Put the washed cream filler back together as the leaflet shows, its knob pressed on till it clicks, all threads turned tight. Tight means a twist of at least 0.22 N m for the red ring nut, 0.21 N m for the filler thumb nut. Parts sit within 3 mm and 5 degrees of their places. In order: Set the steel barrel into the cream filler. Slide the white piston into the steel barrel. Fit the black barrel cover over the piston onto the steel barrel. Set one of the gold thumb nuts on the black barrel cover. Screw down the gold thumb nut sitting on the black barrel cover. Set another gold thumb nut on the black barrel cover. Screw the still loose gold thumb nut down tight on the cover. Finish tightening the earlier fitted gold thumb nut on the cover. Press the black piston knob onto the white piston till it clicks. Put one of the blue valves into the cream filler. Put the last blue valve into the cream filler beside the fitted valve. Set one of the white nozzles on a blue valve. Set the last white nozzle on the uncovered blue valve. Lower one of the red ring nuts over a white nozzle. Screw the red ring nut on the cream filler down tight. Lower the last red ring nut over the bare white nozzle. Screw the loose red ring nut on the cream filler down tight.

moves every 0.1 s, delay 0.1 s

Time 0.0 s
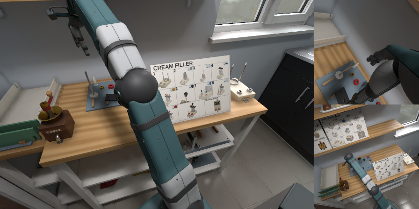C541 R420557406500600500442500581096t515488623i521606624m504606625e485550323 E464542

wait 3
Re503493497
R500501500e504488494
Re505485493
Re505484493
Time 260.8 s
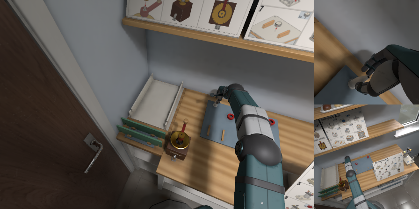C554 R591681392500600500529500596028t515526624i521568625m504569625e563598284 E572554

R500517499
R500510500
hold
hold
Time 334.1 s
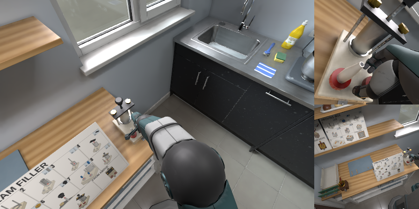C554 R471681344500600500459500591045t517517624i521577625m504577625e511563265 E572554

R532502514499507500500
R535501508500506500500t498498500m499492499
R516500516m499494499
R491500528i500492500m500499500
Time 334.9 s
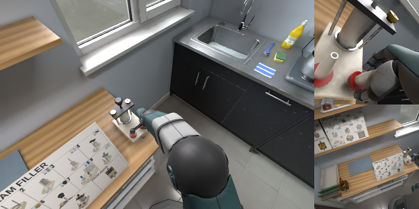C554 R476681352500600499463501593050t510511624i521577625m504577625e513566268 E572554

R486500482500497500500t506508500
R501500465500498500500t504510500
R515499478500501500500t501504500
R523499505500504500500t499500500
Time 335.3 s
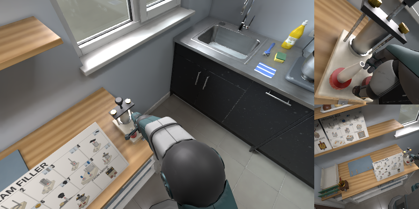C554 R471681344500600500459500591045t517517624i521577625m504577625e511563265 E572554

R532501513499507500500t498498500
R535501508500507500500m499492499
R515500516500504500500m500494499
R491500528500500500500i499492500m500499500
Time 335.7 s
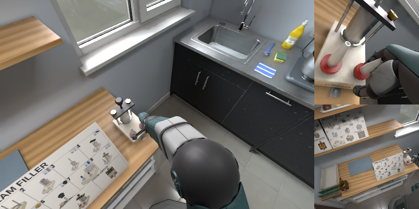C554 R481681346500600500465500594049t515517624i522584626m504578625e516562266 E572554

R479501519500497499500
R481501497500496500500i500499500
R483499485501496500500m500501500
R483499486501497500500t506506500i500501500
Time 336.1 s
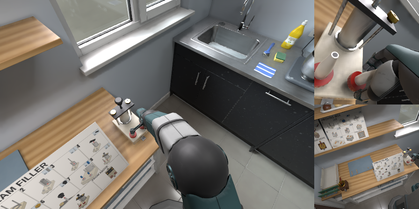C554 R476681352500600500463501593050t510512624i521576625m504577625e513566268 E572554

R489500493500498500500t505506500
Rt502502500
R501500499t499500500
Rt499499500
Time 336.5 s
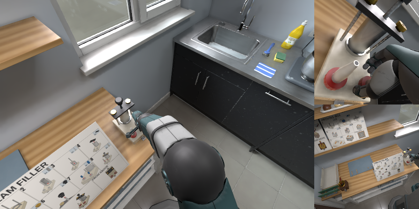C554 R472681349500600500460500591045t516518624i521577625m504577625e511565267 E572554

hold
hold
R499500484500499500500
R500500473
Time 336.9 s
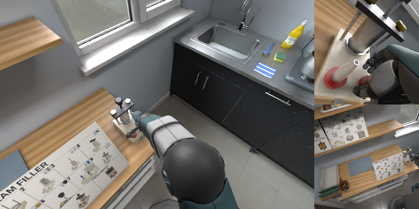C554 R472681349500600500460500592045t515517624i521577625m504577625e511565267 E572554

R509499487500501500500
R521500510500504500500
R532501514499506500500m499495499
R535500508499507500500m499492499
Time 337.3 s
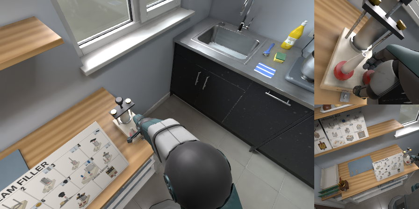C554 R475681345500600501461499592048t515517624i521577625m505583626e513562266 E572554

R515500516500504500500m499494499
R491500529500500500500i499491499m500499500
R480501519500497500500
R481500498500496500500i500499500
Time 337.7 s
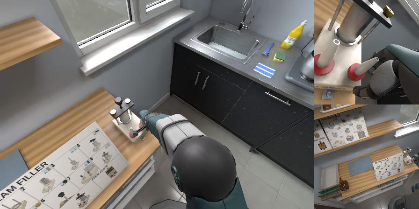C554 R479681352500600500465500594045t515517624i521578625m504576625e514565269 E572554

R479498493501496500500m500501500
R476499496501496500500t506506500
R486500482500497500500t505508500
R501500465500498501500t503510500
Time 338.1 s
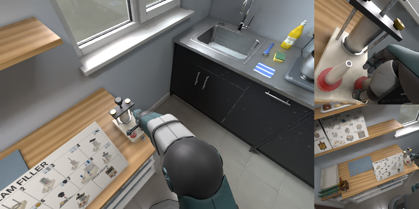C554 R471681351500600500460500592052t514510624i521577625m504577625e511567269 E572554

R515499477500501501500t501504500
R523499505500504500500t499499500
R532502514499506500500
R535501508499507500500m499492499
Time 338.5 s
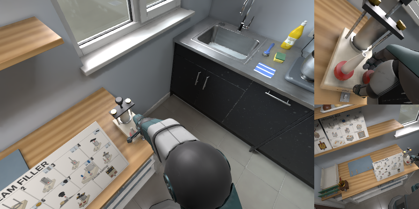C554 R475681345500600501461500592047t516519624i521577625m505584626e513562266 E572554

R516500516500504500500m499494500
R492501528500500500500i499492500m500499500
R479501519500497500500i500496500
R480500498500496500500i500499500
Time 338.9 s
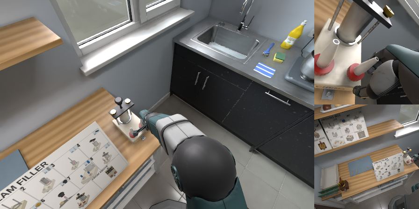C554 R479681353500600500465500594047t514514624i521577625m504576625e514566269 E572554

R479498493501496500500m500501500
R476499496500496500500t506506500i500501500
R486500482500497500500t505508500
R501500465t504510500
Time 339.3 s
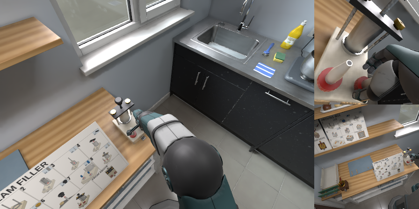C554 R471681351500600500460500592052t514510624i521577625m504577625e511567269 E572554

R515499477501501501500t501504500
R523499504500504500500t499499500
R532502514499506500500m499494499
R535501509499507500500m499492499
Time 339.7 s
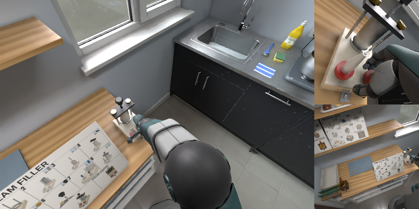C554 R475681345500600501460499592047t517518624i521577625m505584626e513562266 E572554

R516500516m500494499
R491500528500500500500i499491500m500499500
R479501519500497499500i500495500m500501500
R480501499500496500500i500499500
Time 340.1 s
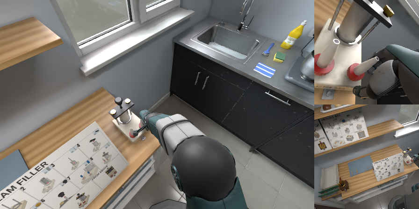C554 R479681352500600500465500594045t516517624i521578626m504576625e514565269 E572554

R479498493501496500500
R477499496501497501500t506507500
R486500482500497500500t505508500
R501500464500498500500t503510500
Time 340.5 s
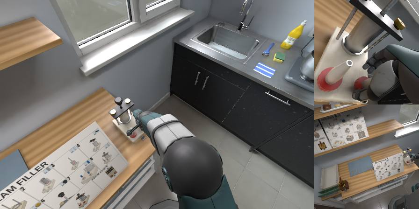C554 R471681351500600500460500592052t514510624i521577626m504577625e511567269 E572554

R515499477500501500500t501504500
R523499505500505500500t499500500
R532501514499506500500t499498500m499494499
R535501508499506500500m499492499
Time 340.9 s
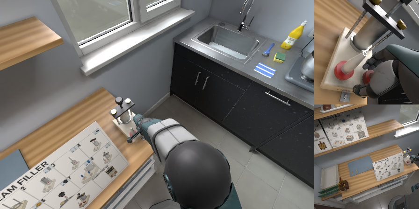C554 R476681346500600500462500592047t516518624i521578626m505582626e514562266 E572554

R516500516m499494499
R491501528500500500500i499491499m500499500
R479501519500498500500m500501500
R481501497500497500500i500499500
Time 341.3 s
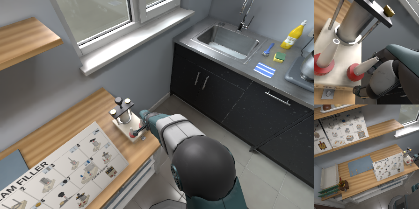C554 R478682353500600500465500594047t514514624i521577625m504576625e514567269 E572554

R484498485501496500500i500501500
R483499486501496500500t505506500
R489500493t503505500
Rt501502500
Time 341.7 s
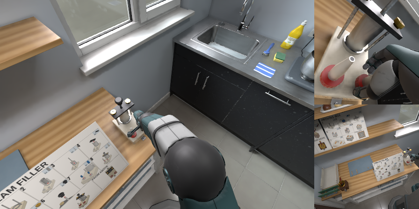C554 R472681349500600500460500592046t515516624i521577625m504577625e512565268 E572554

Rt499500500
Rt499499500
R500500497
R500500484500499500500
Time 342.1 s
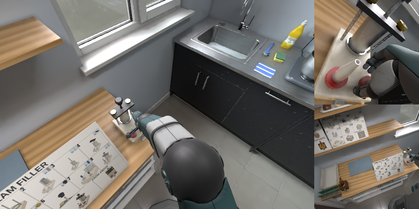C554 R472681349500600500460500592045t515517624i521577625m504577625e511565267 E572554

R501500475
R510500489500501500500
R521501510500504500500
R532501514499506500500
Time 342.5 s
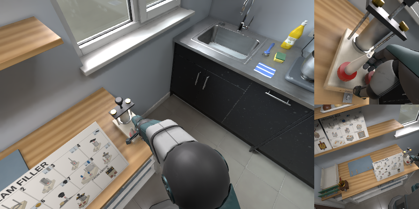C554 R473681343500600501459499591048t515517624i521577625m505582626e512562265 E572554

R535500507499506500500m499493499
R516500516m500494499
R492500529500500500500i499490500m500498500
R480501519500498500500m500501500
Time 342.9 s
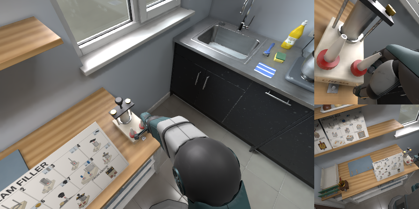C554 R482681349500600500466500594047t515516624i521581625m504576625e515563268 E572554

R481501498500497500500i500499500
R481499492501496500500t504504500i500501500
R480499496501497500500t507506500
R488499483500497500500t506507500
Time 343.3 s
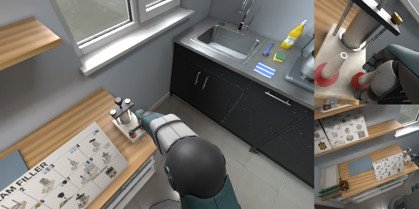C554 R474682352500600500461500592051t511511624i521576625m504577625e512567269 E572554

R500499467t505510500
R513499478500501500500t501504500
R522499502500504500500t499500500
R529502511499506500500t498498500m499494499
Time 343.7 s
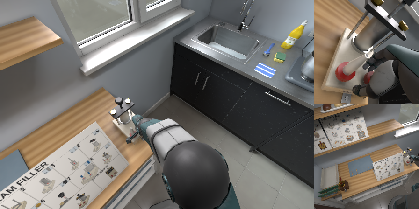C554 R473681344500600500459500591047t517518624i521577625m505583626e512563266 E572554

R531501509499506500500m498491499
R514500518m499492499
R493500529500500500500i498491500m500497500
R483501519500498500500m500501500
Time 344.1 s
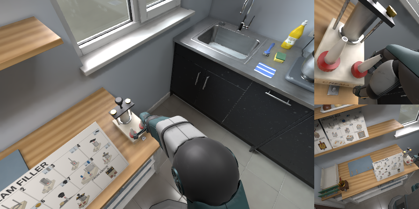C554 R481681349500600500465500594047t515517624i522580625m504576625e515564268 E572554

R484500498500497500500i500499500
R485499486501497501500t503506500i500501500
R484500485501495500500t506507500
R492500490504490495500t505506500
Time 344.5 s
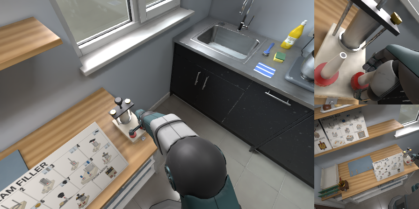C554 R474682351500600500462500592049t512513624i521576625m504577625e512566269 E572554

R503499493506484490500t502503500
R508499496508481487500t499500500
R507500499508481487500t499499500
R504500501505488492500
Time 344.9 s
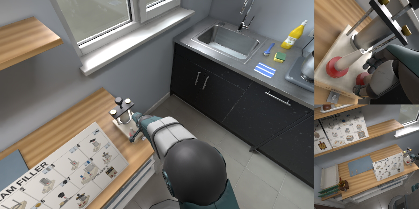C554 R474681348511599508444499583044t516518624i521577626m504577625e511564267 E572554

hold
hold
R500500500500500500500
R500500500t500506500i500494500m500494500
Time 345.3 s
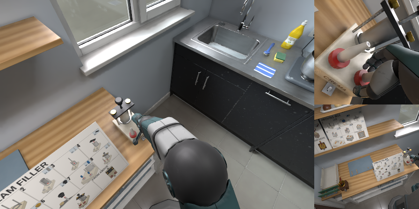C554 R476681348517597514436500577045t516517624i521577626m504577625e512564267 E572554

Rt500502500i500498500m500499500
Rt500512498i500492498m501497499
Rt499504500i500494500m500495500
Rt499499500i500496500m500496500
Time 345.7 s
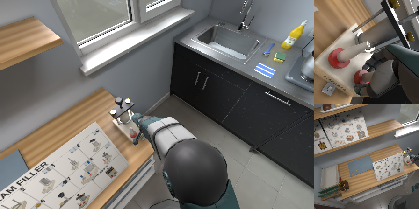C554 R476681348517597514436500577036t516522624i521571625m504574625e512564267 E572554

Ri500502501m500496501
Rt500503499i500498499m501500500
Rt501516497i500491498m500497499
Rt502523495i500485497m500494498
Rt501518496i500488497
